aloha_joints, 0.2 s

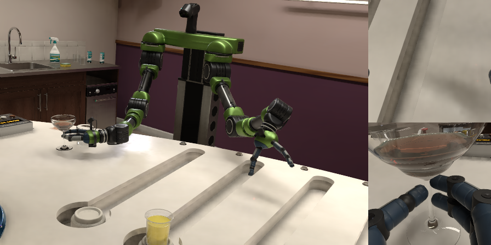R joints -29 48 42 95 51 1, 814 -71 75, 46 -88 -8, -89 -46 0, 2, tips 0 -10 145, 12 9 147, -12 8 147. L joints 54 52 72 36 -106 42, 591 778 127, 55 50 -67, 22 -86 -46, 126, tips 0 75 145, 12 -74 147, -12 -74 147. Torso joints 516. Camera 1883 1246 621, -80 -53 -26, -57 81 9
[0.941, 0.900, 1.253, 0.623, -1.849, 0.737, 1.00, 0.000, 0.075, 0.145, 0.012, -0.074, 0.147, -0.012, -0.074, 0.147, -0.504, 0.834, 0.738, 1.649, 0.896, 0.009, 0.01, 0.000, -0.010, 0.145, 0.012, 0.009, 0.147, -0.012, 0.008, 0.147, 0.516]

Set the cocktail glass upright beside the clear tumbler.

[0.941, 0.900, 1.253, 0.623, -1.849, 0.737, 1.00, 0.000, 0.075, 0.145, 0.012, -0.074, 0.147, -0.012, -0.074, 0.147, -0.505, 0.833, 0.738, 1.648, 0.897, 0.010, 0.00, 0.000, 0.003, 0.140, 0.012, -0.004, 0.142, -0.012, -0.004, 0.141, 0.516]
